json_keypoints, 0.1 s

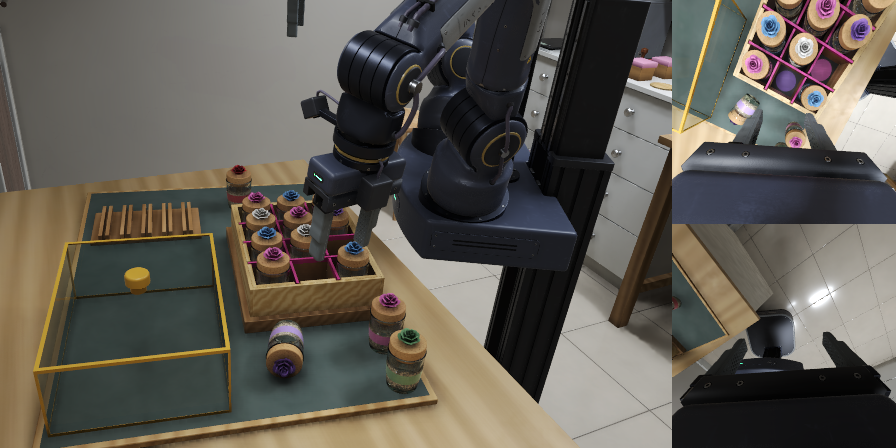R 414 -164 1124, 0 0 -100, 0 -100 0, 110. L 273 509 1001, 12 -9 -99, -75 -66 -3, 60. Base. Camera 266 1158 1384, 2 -87 -48, -100 -6 7
{"right": {"points": [414.3, -164.3, 1243.8, 414.1, -99.3, 1123.8, 414.0, -229.3, 1123.8]}, "left": {"points": [258.9, 520.1, 1119.2, 242.6, 482.5, 999.5, 303.0, 535.3, 1001.6]}, "base": [0.0, 0.0, 0.000]}

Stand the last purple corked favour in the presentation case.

{"right": {"points": [414.4, -164.2, 1243.7, 414.3, -99.2, 1123.7, 414.2, -229.2, 1123.7]}, "left": {"points": [263.9, 549.0, 1117.5, 247.8, 511.0, 997.9, 315.1, 554.5, 1001.9]}, "base": [0.0, -0.1, 0.000]}
